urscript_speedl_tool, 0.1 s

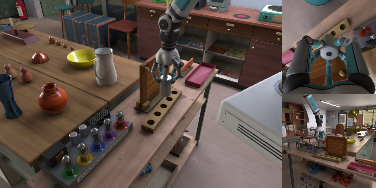R 110 514 837, 1 100 1, -87 0 50, 45, tips 0 -30 145, 29 -9 145, 18 25 146, -19 25 145, -29 -9 145. Base. Camera 746, 0 58 82, 100 0 0

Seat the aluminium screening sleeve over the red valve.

speedl(in_tool([0.219, 0.117, -0.046, 0.00, 0.00, 0.00]), a=5)
rq_move(206)
set_thumb([0.000, 0.000, 0.000])
set_index([0.000, 0.000, 0.000])
set_middle([0.000, 0.000, 0.000])
set_ring([0.010, 0.012, 0.004])
set_little([0.000, 0.000, 0.000])
set_base([0.000, 0.000, 0.00])
